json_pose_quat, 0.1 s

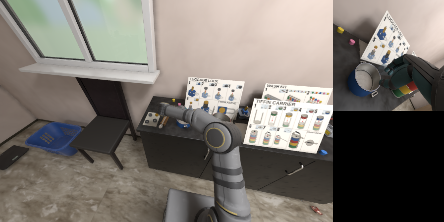R 580 166 133, 24 -21 -95, 71 -63 32, 24, tips 13 21 105, 18 58 106, 3 57 105. Base. Head 10 42. Camera 23 174 654, 74 13 -66, 17 -98 0
{"arm": {"position": [0.580, 0.166, 0.133], "rotation": [0.149, 0.900, 0.405, 0.067], "gripper": 0.024, "thumb": [0.013, 0.021, 0.105], "index": [0.018, 0.058, 0.106], "middle": [0.003, 0.057, 0.105]}, "base": [0.000, 0.000, 0.000], "head": [0.174, 0.726]}

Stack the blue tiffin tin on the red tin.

{"arm": {"position": [0.594, 0.189, 0.087], "rotation": [0.152, 0.910, 0.380, 0.064]}, "head": [0.173, 0.726]}
